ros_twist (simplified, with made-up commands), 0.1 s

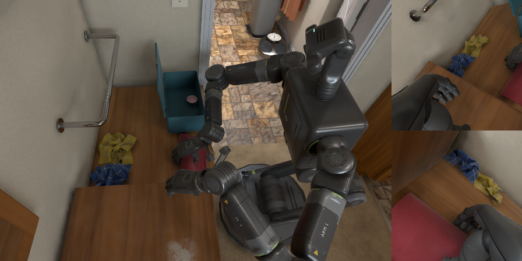R 480 -9 18, 0 0 -100, 100 3 0, 63, tips 15 8 125, 21 86 126, 4 86 125, -12 87 121, -27 89 109. L 489 214 223, 0 0 -100, -90 43 0, 55, tips 15 -12 124, 21 -82 125, 4 -82 125, -12 -82 121, -27 -84 109. Base. Camera 502 571 1021, -6 -60 -80, -100 5 3

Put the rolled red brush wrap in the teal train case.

right_twist: {linear: {x: -0.001, y: 0.001, z: -0.012}, angular: {x: 0.00, y: 0.00, z: 0.00}}
right_gripper: {position: 0.063}
right_thumb: {thumb_x: 0.000, thumb_y: 0.000, thumb_z: 0.000}
right_index: {index_x: 0.000, index_y: 0.000, index_z: 0.000}
right_middle: {middle_x: 0.000, middle_y: 0.000, middle_z: 0.000}
right_ring: {ring_x: 0.000, ring_y: 0.000, ring_z: 0.000}
right_little: {little_x: 0.000, little_y: 0.000, little_z: 0.000}
left_twist: {linear: {x: 0.000, y: 0.000, z: 0.000}, angular: {x: 0.00, y: 0.00, z: 0.00}}
left_gripper: {position: 0.055}
left_thumb: {thumb_x: 0.000, thumb_y: 0.000, thumb_z: 0.000}
left_index: {index_x: 0.000, index_y: 0.000, index_z: 0.000}
left_middle: {middle_x: 0.000, middle_y: 0.000, middle_z: 0.000}
left_ring: {ring_x: 0.000, ring_y: 0.000, ring_z: 0.000}
left_little: {little_x: 0.000, little_y: 0.000, little_z: 0.000}
cmd_vel: {linear: {x: 0.000, y: 0.000}, angular: {z: 0.00}}
